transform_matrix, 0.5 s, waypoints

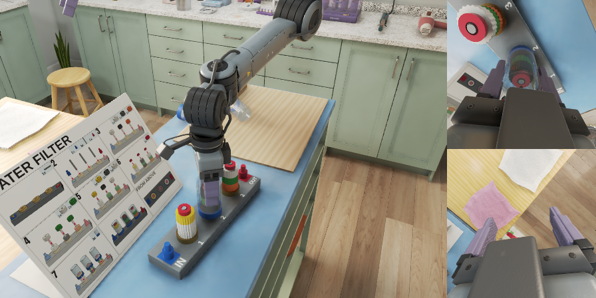R 429 -382 353, 46 -14 -88, -29 -96 0, 94. L 461 303 95, 0 0 -100, 51 86 0, 55. Base. Camera 839 780 638, -54 -61 -58, -74 67 -1
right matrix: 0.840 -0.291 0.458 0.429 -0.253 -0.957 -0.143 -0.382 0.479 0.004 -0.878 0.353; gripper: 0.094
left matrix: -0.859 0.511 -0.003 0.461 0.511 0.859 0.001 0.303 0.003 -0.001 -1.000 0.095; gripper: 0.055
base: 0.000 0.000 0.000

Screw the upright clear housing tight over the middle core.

right matrix: 0.840 -0.291 0.458 0.429 -0.253 -0.957 -0.143 -0.382 0.480 0.005 -0.877 0.353
left matrix: 0.066 0.998 0.002 0.461 0.998 -0.066 -0.001 0.303 -0.001 0.002 -1.000 0.095; gripper: 0.045
